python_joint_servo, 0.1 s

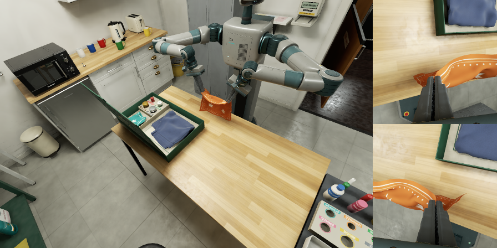R joints 90 36 -81 121 -83 76 -97, 496 -37 246, -1 37 -93, 5 -93 -37, 2. L joints 92 55 -83 127 -79 74 -105, 485 166 245, 2 -38 -93, 5 -93 38, 2. Torso joints 742. Base. Camera 1238 583 978, -45 -50 -74, -66 74 -11
right.servo_j([1.564, 0.624, -1.411, 2.115, -1.455, 1.327, -1.700])
right.gripper.move(0.002)
left.servo_j([1.599, 0.957, -1.454, 2.216, -1.379, 1.299, -1.831])
left.gripper.move(0.002)
torso.move(0.742)
base.move(0.000, 0.000, 0.000)

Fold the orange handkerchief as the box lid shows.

right.servo_j([1.623, 0.607, -1.373, 2.095, -1.391, 1.365, -1.660])
right.gripper.move(0.000)
left.servo_j([1.659, 0.949, -1.416, 2.160, -1.280, 1.362, -1.896])
left.gripper.move(0.000)
